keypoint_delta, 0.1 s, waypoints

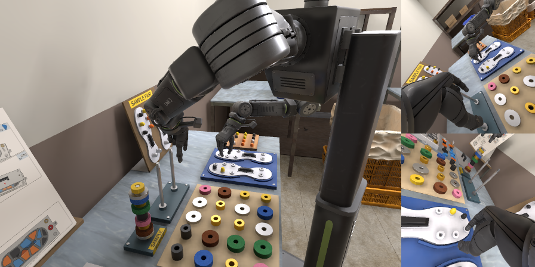R 91 497 920, 0 100 0, -83 0 -56, 13, tips 12 21 104, 13 57 105, 5 36 59, -9 34 52, -18 33 47. L -63 334 630, 0 100 0, -14 0 -99, 38, tips 13 -5 104, 12 -73 105, 5 -36 63, -9 -33 55, -18 -33 50. Base. Camera 572, -1 40 92, 100 3 0

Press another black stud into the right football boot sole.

R522498579506500502498501497t500500500i500500500m500500502r500500503l500500500 L499500499500501497502500506t500501500i500499500m500500500r500500500l501500499 B500500500
